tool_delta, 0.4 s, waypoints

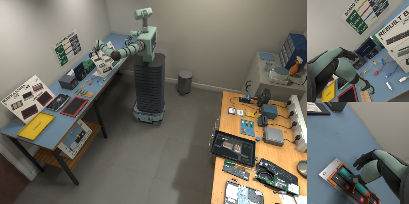R -406 1347 2609, 1 100 1, -95 0 31, 22, tips 12 22 104, 20 57 106, 5 57 105. L -645 1069 1797, 0 100 0, 97 0 -23, 81, tips 13 10 103, 18 -89 104, 3 -89 105. Base. Camera 1413, -1 70 72, 100 2 0

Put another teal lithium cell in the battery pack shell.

R626473442500501506500t500499500i500500500m500500500 L499500500500500500500 B500500500
